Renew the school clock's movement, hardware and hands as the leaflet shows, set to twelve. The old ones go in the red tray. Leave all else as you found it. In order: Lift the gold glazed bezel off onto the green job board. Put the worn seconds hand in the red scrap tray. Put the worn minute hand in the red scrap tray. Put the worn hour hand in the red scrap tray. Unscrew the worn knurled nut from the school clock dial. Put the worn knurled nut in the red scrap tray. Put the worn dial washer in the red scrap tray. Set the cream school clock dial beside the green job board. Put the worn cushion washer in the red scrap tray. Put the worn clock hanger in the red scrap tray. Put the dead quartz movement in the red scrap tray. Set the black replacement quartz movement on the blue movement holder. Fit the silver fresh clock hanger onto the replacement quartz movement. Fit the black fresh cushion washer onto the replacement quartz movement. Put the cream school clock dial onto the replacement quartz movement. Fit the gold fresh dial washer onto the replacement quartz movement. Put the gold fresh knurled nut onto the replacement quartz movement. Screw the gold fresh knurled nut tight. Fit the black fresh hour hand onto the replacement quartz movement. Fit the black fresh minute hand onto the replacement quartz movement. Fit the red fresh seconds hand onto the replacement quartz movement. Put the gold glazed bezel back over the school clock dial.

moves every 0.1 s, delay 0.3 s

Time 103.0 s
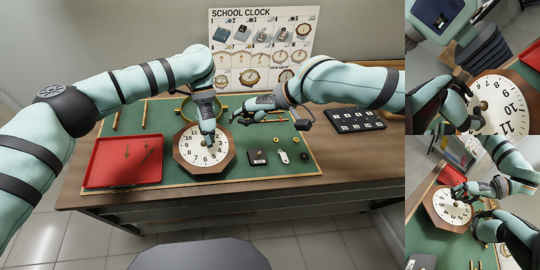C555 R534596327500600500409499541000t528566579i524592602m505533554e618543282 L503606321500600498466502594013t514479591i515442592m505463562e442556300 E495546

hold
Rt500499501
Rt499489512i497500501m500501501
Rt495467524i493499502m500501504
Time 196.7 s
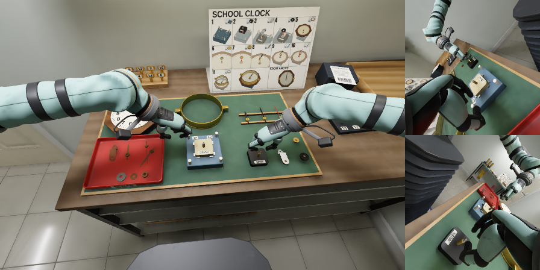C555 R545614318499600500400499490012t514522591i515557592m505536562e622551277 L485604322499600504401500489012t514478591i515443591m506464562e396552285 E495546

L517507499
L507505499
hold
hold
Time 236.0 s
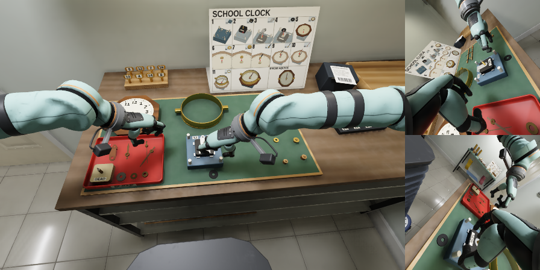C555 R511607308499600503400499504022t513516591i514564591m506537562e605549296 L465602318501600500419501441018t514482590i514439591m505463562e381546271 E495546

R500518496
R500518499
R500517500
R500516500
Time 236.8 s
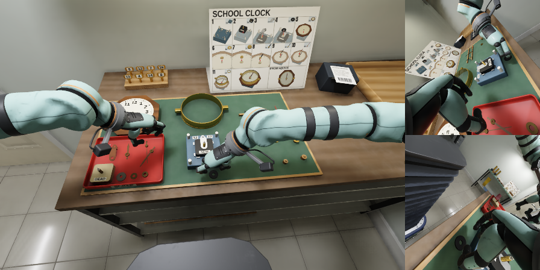C555 R510621303498600503402499478022t514515590i514564591m506537562e602559297 L465602318501600500419501441018t514482590i514439591m505463562e382546271 E495546

R501513500500500499500
R501514500
R500511499
R500506499
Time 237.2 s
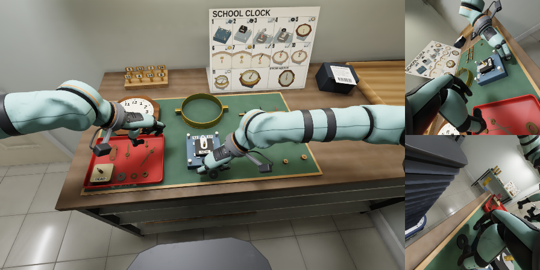C555 R510623304498600503402499478022t514515590i514564591m506537562e602560297 L465602318501600500419501441018t514482590i514439591m505463562e382546271 E495546

hold
hold
Rt500503500i500498501
Rt500505500i500496501
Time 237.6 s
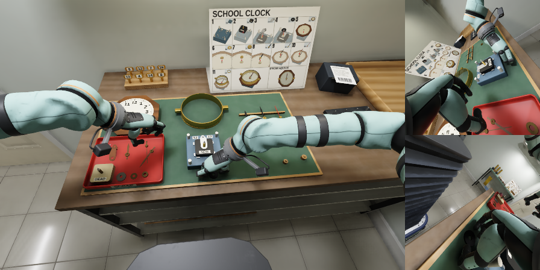C555 R510627304499600503402499478022t514515590i514563591m506537562e601563297 L465602318501600500419501441018t514482590i514439591m505463562e382546271 E495546

hold
Ri501496501
Rt501502500i501495500
hold
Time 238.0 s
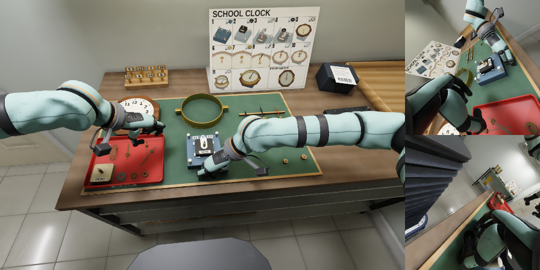C555 R510627304499600503402499478019t513518590i514562591m506537562e601563297 L465602318501600500419501441018t514482590i514439591m505463562e382546271 E495546

Ri500498500
Ri500498500
Rt500501499i500497499m500500497
hold
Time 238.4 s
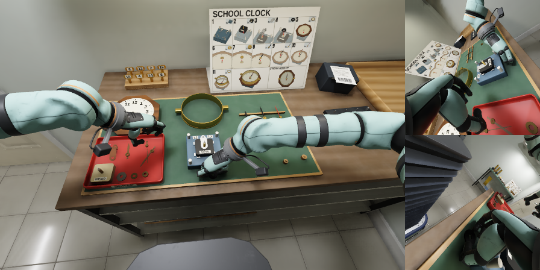C555 R510627304499600503402499478015t514521590i514559591m506537562e601563297 L465602318501600500419501441018t514482590i514439591m505463562e382546271 E495546

Rt500502500i500496500
R501498499m500500497
R501496499
R501495499t500503500i500497500m500500497
R500494499t501504499i501497499m500500497
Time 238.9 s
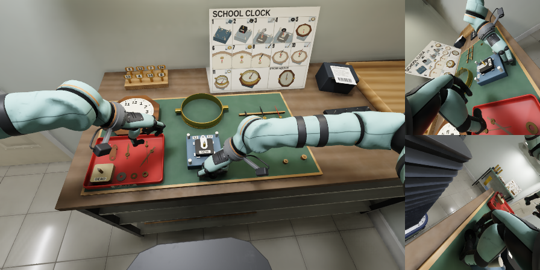C555 R510628304499600503402499478013t514522589i514558590m506537559e601563297 L465602318501600500419501441018t514482590i514439591m505463562e382546271 E495546

R500495499
hold
Rt500502499i500498499
Rm500500501
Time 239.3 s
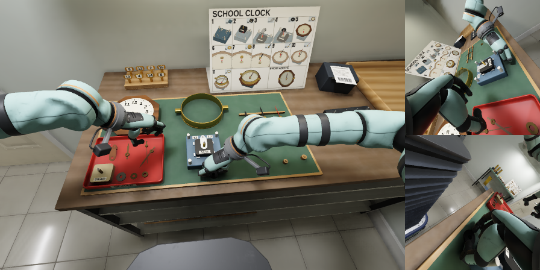C555 R510626304499600503402500478012t514522590i514557591m506537556e601562297 L465602318501600500419501441018t514482590i514439591m505463562e382546271 E495546

Rm500500502
R500494499
R500490499i500498500
R500488499t499501500m500500501
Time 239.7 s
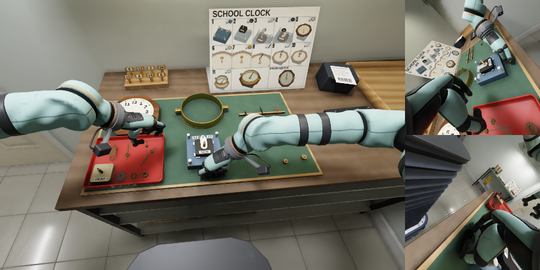C555 R510626304499600503402500478012t515523590i514557591m506537555e601562297 L465602318501600500419501441018t514482590i514439591m505463562e382546271 E495546

R500487498i500499500m500500502
R500487498
R500488499t500501500m500500502
R500492499t501500500
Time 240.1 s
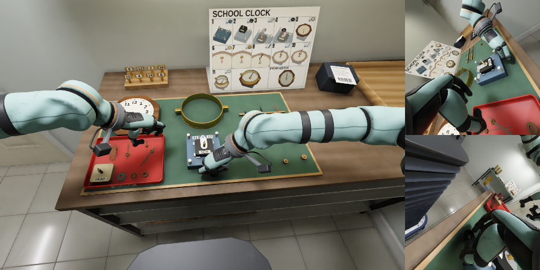C555 R510623304499600503402500478012t515523590i514557592m506537557e602560297 L465602318501600500419501441018t514482590i514439591m505463562e382546271 E495546

Rm500500502
hold
Rt499500500
R501498499
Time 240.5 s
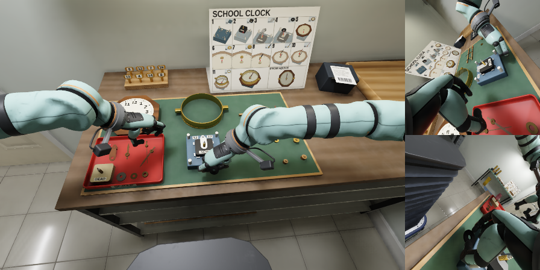C555 R510618304499600503402500478012t514522591i514557592m506537559e602557297 L465602318501600500419501441018t514482590i514439591m505463562e382546271 E495546

R501493499
R500487500m500500501
R498483504
R496482509499502500500
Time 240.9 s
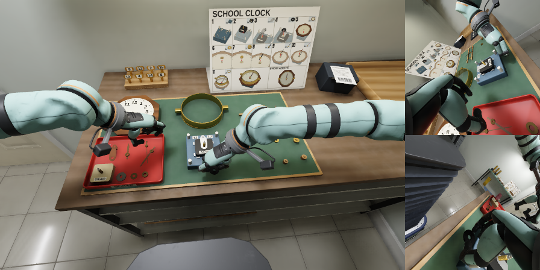C555 R510618304499600503402500478012t514522591i514556591m506537560e602557297 L465602318501600500419501441018t514482590i514439591m505463562e382546271 E495546

R495483513499503500500
R494485516499503500500
R493487519499503500500
R492490520499503500500
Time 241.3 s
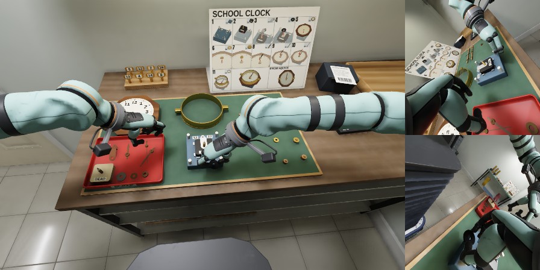C555 R509612306499600503402499479012t514522591i514556591m506537561e602553298 L465602318501600500419501441018t514482590i514439591m505463562e382546271 E495546

R492494521
R493497521500502500500
R494499517500502500500
R496501511500502501500
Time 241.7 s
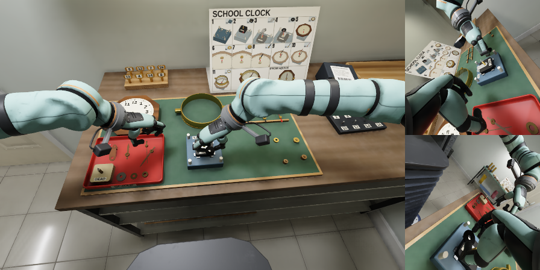C555 R506607314499600501401499484012t514522591i514556591m506537561e598551301 L465602318501600500419501441018t514482590i514439591m505463562e382546271 E495546

R498500505
hold
hold
hold
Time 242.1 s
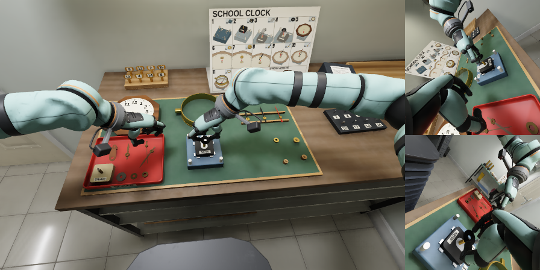C555 R503607322499600500401499486012t514522591i514556591m506537561e594552303 L465602318501600500419501441018t514482590i514439591m505463562e382546271 E495546

R501502499
R500505499
R500507499
R500507499
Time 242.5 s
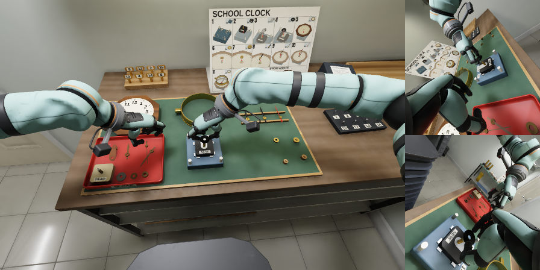C555 R503607322499600500401499487012t514522591i514556591m506537561e594552303 L465602318501600500419501441018t514482590i514439591m505463562e382546271 E495546

R500504498t501500500
R501502498
R501502499
R500502499t500501499
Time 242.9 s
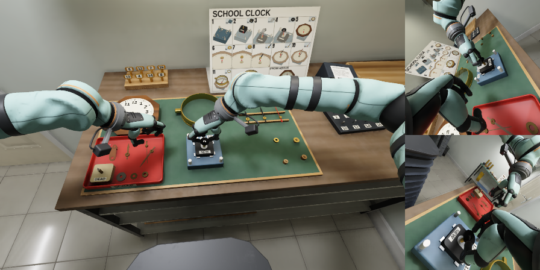C555 R503610322499600500401499487012t514522591i514556591m506537561e593555303 L465602318501600500419501441018t514482590i514439591m505463562e382546271 E495546

R500503499
R501505499
R501506499
R500506499
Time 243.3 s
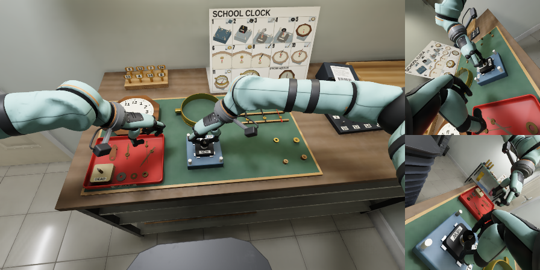C555 R503612322499600500401499487013t515522591i514556591m506537561e593555303 L465602318501600500419501441018t514482590i514439591m505463562e382546271 E495546

R500504499
R500503499
hold
hold
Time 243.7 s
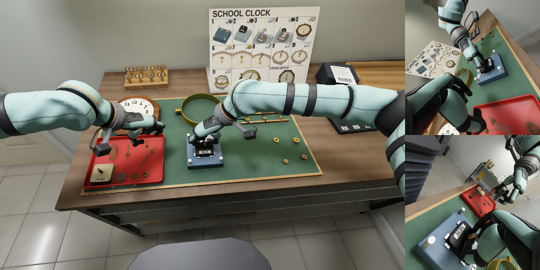C555 R503615322499600500401499487012t515522590i514556591m506537561e593557302 L465602318501600500419501441018t514482590i514439591m505463562e382546271 E495546

hold
R501499499500499499500
R501499499500498499500i500500501
R500499499500499500500t500499500i500501500
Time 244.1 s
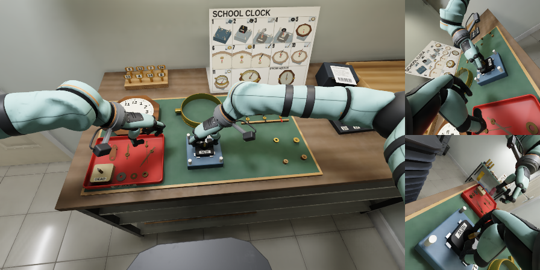C555 R503616322499600500401499487012t515522590i514556591m506537561e593558303 L465602318501600500419501441018t514482590i514439591m505463562e382546271 E495546

R500497499500501500500t500498500i500502500
R500490499t500497501i500503500
R500482499500501500500t500497500 L499499500500499500500
R498477501500504501500t499498500i499502500m500500501 L493499504499496499500
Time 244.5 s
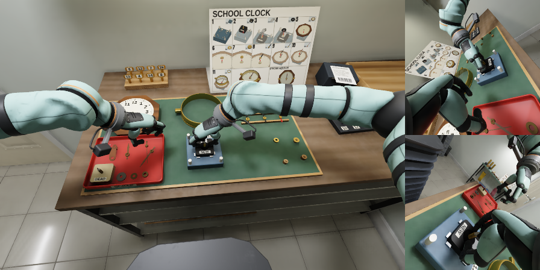C555 R503616322499600500401499485012t515522590i514557592m506537561e593558303 L465602318501600500419501441018t514482590i514439591m505463562e382546271 E495546

R494477506499508501500e497484503 L486500509499492498500
R486485515497518501500i500501500 L476501515498485497500
R478493523495527502500 L466502521497480496500
R475496527495532503500 L460502526496477495500
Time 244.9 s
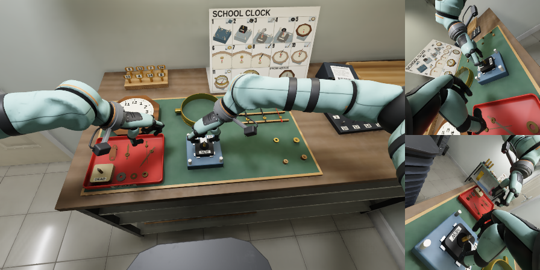C555 R502610323499600500401499489017t514519590i514560592m506537561e593554303 L464602319502600500421501439018t514482590i514439591m505463562e381546270 E495546

R475497528495534503500 L458503528496475495500
R475497528495534503500 L459502528497475495500
R475498527496533503500 L459502527497475495500
R475500527496533503500 L459502527496475496500
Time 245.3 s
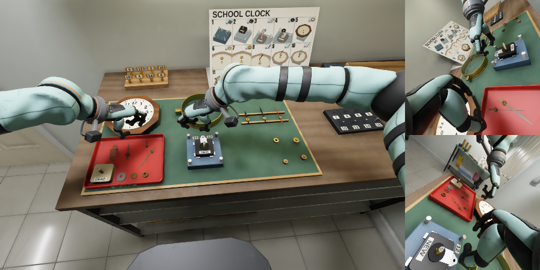C555 R494606332495600494403497525018t514519590i514560592m505537562e587549306 L450604329509600496441502420018t514482590i514439591m505463562e377546265 E495546

R475503527496534503500 L459502527496475496500
R475507528496534503500 L460503527497475496500
R474510528496534503500 L463506525497476496500
R475512526496533503500 L471511520498484497500
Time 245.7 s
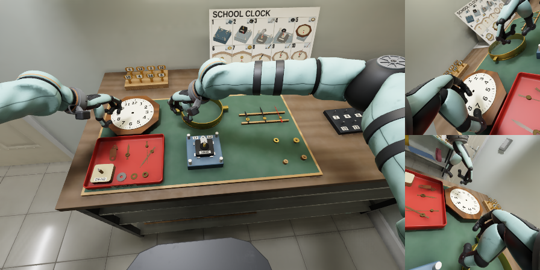C555 R482606344487599489428498569018t514519590i514561592m505537562e574547310 L432605341518598495475499403018t514482590i514439591m505463562e376546262 E495546

R478512523496530503500 L479516515499492499500
R486513515498520502500 L487516511
R494513507500510501500 L493514507
R499508502501505500500 L497507503
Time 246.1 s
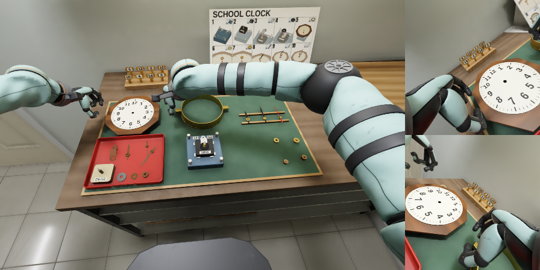C555 R471610357478597490470503595018t514519590i514561592m505537562e556551311 L416609352526596497507495400018t514482590i514439591m505463562e377548263 E495546

L501501500
hold
hold
hold
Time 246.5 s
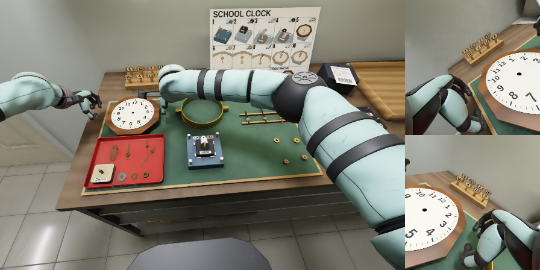C555 R466616361475596492490505599018t514519590i514561592m505537562e546555310 L411616356527596497509494401018t514482590i514439591m505463562e379552265 E495546

hold
L502497499
R502498498 L503497499
hold
hold
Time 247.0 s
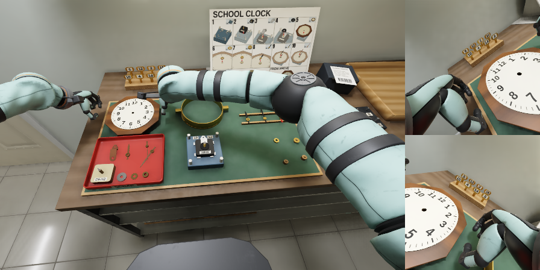C555 R466616362475597493491505599018t514519590i514561592m505537562e546555310 L411616356526596497510495401018t514482590i514439591m505463562e379552266 E495546

hold
R501504499 L501503500
R500510499 L501509500
R499514499 L501514500
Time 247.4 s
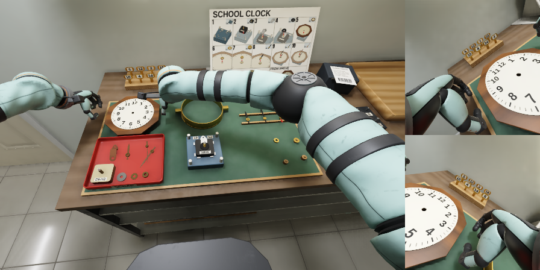C555 R466616361475597493491505599018t514519590i514561592m505537562e546555310 L412616356526596497509495401018t514482590i514439591m505463562e379552266 E495546

R499515499 L501516500
R497512499 L504512500
R495507498 L507506499
R495502498 L508502499
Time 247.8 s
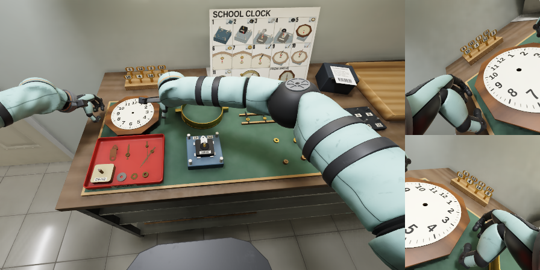C555 R466621362475597493490505599018t514519590i514561592m505537562e545558309 L412621356526596497509494401018t514482590i514439591m505463562e380555267 E495546

R496499498 L507499499
R497498498 L506498499
R497498498 L505498499
Rt501499500 L504498499
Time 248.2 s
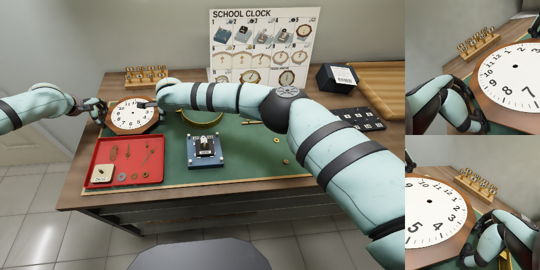C555 R463624361475597493490505599018t514519590i514561592m505537562e541561308 L414624357526596497509495401018t514482590i514439591m505463562e381557268 E495546

R499497498
R499495498 L504495499t502500500e502497504
R499491498t502499501e497494501 L504491499
R499487498t503499501 L503486499t503500501
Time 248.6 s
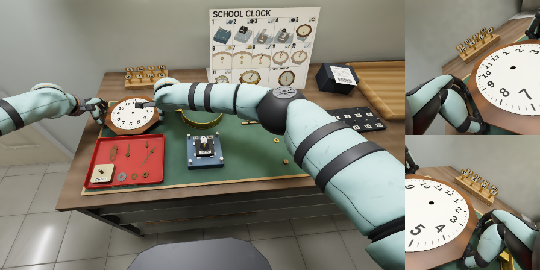C555 R462624361475597493491505599018t512518590i514561592m505537562e540561307 L415624357526596497510495401018t512482590i514439591m505463562e381557268 E495546

R499484497 L503485499
R500489497 L504489499
Lt504500500
R499497498t504500500
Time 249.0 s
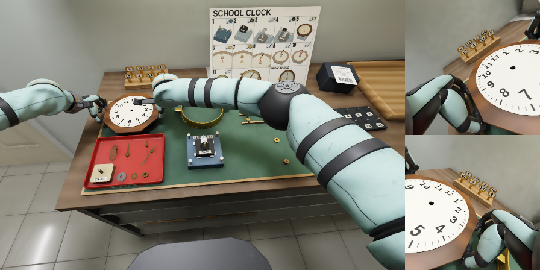C555 R462621361475597493491505599018t512518591i514561592m505537562e540558308 L415620356526596497510495401018t512482590i514439591m505463562e381555268 E495546

hold
L504497499i500501500
R503495495t505500500 L508495496
R509492492i500501500 L513493493t504500500
R514490489 L519490491
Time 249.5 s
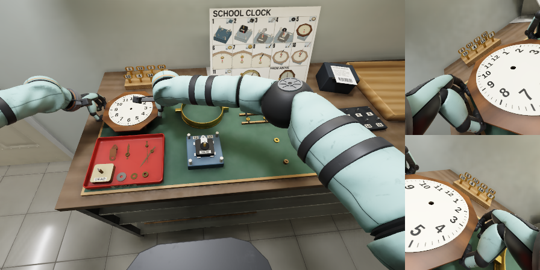C555 R462619361475597493491505599018t513518590i514560592m505537562e541557308 L415619356526596497510494401018t513482590i514439591m505463562e380554267 E495546

R519488487 L524488488t505500501
R524485484499500500500 L529485484
R528484481 L533483482500499500500
R530484480499499500500t505499501e534485501 L535483481
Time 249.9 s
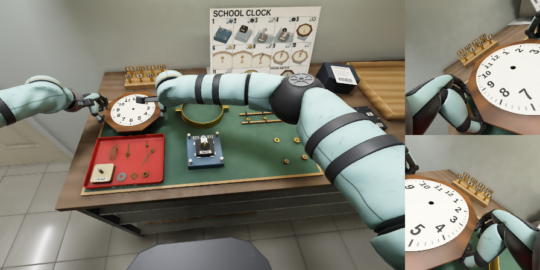C555 R465618359475597493491504599018t513518590i514561592m505537562e547555310 L418618355526596497510495401018t513482590i514439592m505463562e380552267 E495546

R532485479e534485499 L537485480t505500500
R532488479e533488497 L537488479
R533492479i500499499 L538491479
R533495479 L538494479
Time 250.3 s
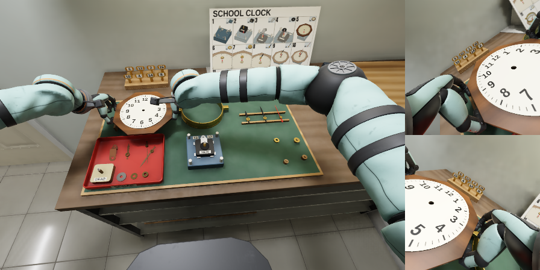C555 R478612352475596493490504599018t513518590i514561592m505537562e562550311 L431611347526597498511495401018t513482591i514440592m505463562e379549266 E495546

R533497478t505500500 L538496479t505500500
R534498478 L539497479
R534498478498499500500t505501499 L539497479500499500500
R533498479i500500501 L538498479i500499500
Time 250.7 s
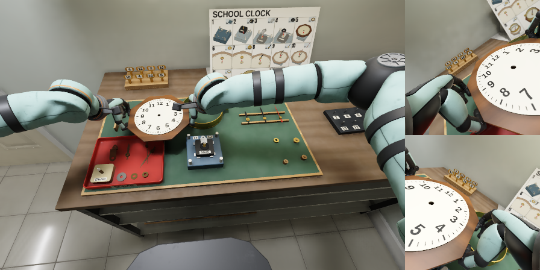C555 R493608344474596493490505599019t514517591i514561591m505537562e578546309 L446608339526597498511495401018t513482591i514440592m505463562e381549269 E495546

R533499479 L537498478e519504520
R532499479 L537498479t506500500
R530499479 L535498480
R526499482e521493484 L531499482
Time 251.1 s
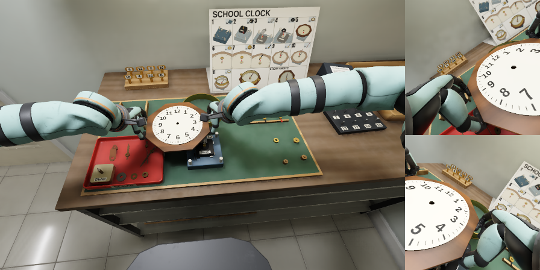C555 R508608335474596492489506599019t514518591i514561591m505537562e594544303 L461608330526597498511495401018t513482590i514439592m505463562e385552275 E495546

R521499485t504500500 L526499485i500501500
R514500489 L518500489499499500500
R507502492 L512501493
R502501495i500499500 L507501496
